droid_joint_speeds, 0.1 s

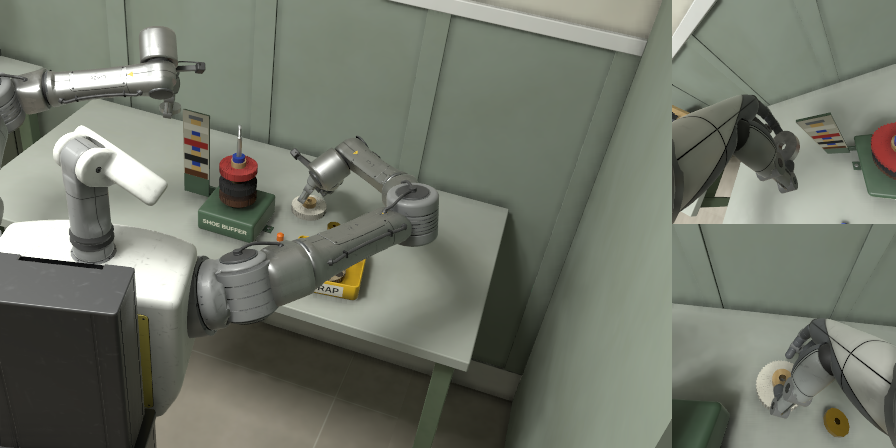R joints 71 68 -77 82 -116 41 -96, 764 -314 796, 23 40 -89, 86 -50 0, 30, tips 15 19 122, 16 83 124, 7 47 80, -11 44 71. L joints 93 38 -64 98 63 -99 86, 704 27 1028, 0 0 -100, -98 -20 0, 26, tips 15 -20 122, 17 -77 124, 7 -49 68, -11 -47 60. Torso joints 559. Base. Camera -850 -347 1929, 80 -2 -60, 5 -99 10

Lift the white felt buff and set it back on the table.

[-0.11, -0.07, -0.02, -0.07, -0.10, -0.11, 0.04, 0.76, 0.010, 0.030, 0.000, 0.010, -0.030, 0.000, 0.000, 0.000, 0.000, 0.000, 0.000, 0.000, 0.00, 0.00, 0.00, 0.01, 0.00, 0.00, 0.00, 0.89, 0.000, 0.000, 0.000, 0.000, 0.000, 0.000, 0.000, 0.000, 0.000, 0.000, 0.000, 0.000, 0.001, 0.000, 0.000, 0.00]
